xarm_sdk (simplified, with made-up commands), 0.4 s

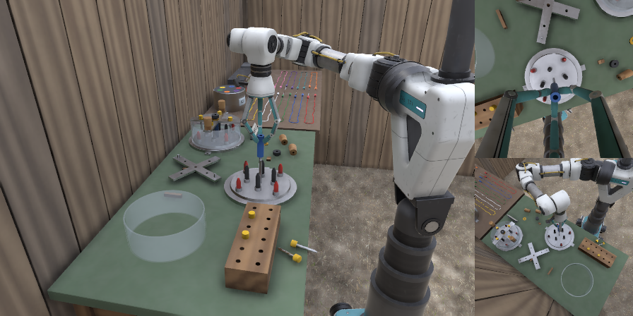R 396 -262 182, 0 -3 -100, -90 -44 1, 15, tips 0 -12 198, 14 8 199, -11 8 198. Base. Camera 489 738 625, -2 -89 -45, -100 3 -2
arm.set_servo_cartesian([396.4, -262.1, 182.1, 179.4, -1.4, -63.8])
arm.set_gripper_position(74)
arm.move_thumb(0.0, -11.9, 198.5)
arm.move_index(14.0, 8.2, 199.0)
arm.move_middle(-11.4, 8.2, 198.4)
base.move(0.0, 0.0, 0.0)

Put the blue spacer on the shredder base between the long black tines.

arm.set_servo_cartesian([396.6, -262.1, 171.3, 179.4, -1.4, -63.8])
arm.set_gripper_position(3)
arm.move_thumb(1.0, -1.9, 195.4)
arm.move_index(-6.0, -0.8, 191.0)
arm.move_middle(4.0, 0.5, 192.3)
